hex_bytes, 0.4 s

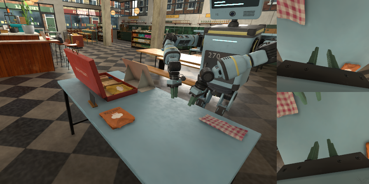R 272 437 917, 8 97 -22, -76 -8 -64, 28. L 359 436 815, -19 97 13, -77 -7 -64, 28. Base. Camera 588, 2 41 91, 100 -4 0

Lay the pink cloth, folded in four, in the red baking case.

800800800800800800BE6800800800800800800BDA7CAAB2800
